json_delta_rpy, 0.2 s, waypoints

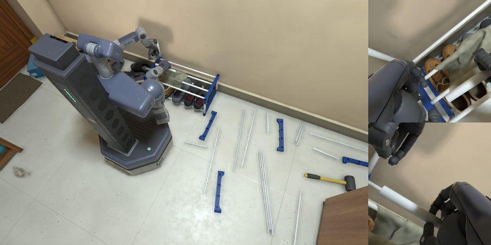R 536 20 332, 43 2 -90, 90 -1 43, 2, tips 17 34 105, 19 58 107, 6 45 62, -10 43 56, -22 42 51. L 546 131 372, -43 -10 -90, -90 10 42, 24, tips 17 -19 107, 16 -74 108, 7 -43 74, -10 -40 66, -21 -39 59. Base. Camera -406 -697 1586, 40 26 -88, 46 -89 -5

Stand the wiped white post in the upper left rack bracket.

{"right": {"position": {"x": 0.0, "y": -0.1, "z": 0.0}, "grip": 0.00, "thumb": {"thumb_x": 2.5, "thumb_y": 18.0, "thumb_z": -10.2}, "index": {"index_x": 3.9, "index_y": -19.2, "index_z": -12.5}, "middle": {"middle_x": 0.0, "middle_y": -0.5, "middle_z": 0.6}, "ring": {"ring_x": -0.3, "ring_y": -0.6, "ring_z": 0.2}, "little": {"little_x": 0.4, "little_y": 0.0, "little_z": -0.1}}, "left": {"position": {"x": 2.3, "y": 3.9, "z": 4.7}, "rotation": {"roll": 0.0, "pitch": -0.1, "yaw": 0.0}, "thumb": {"thumb_x": -0.5, "thumb_y": 0.1, "thumb_z": 0.0}, "index": {"index_x": -0.5, "index_y": -0.5, "index_z": -0.1}, "middle": {"middle_x": 0.0, "middle_y": 0.0, "middle_z": 0.1}, "little": {"little_x": 0.7, "little_y": -0.1, "little_z": 0.1}}, "base": {"forward": 0.1, "left": 0.0, "turn_left": 0.0}}
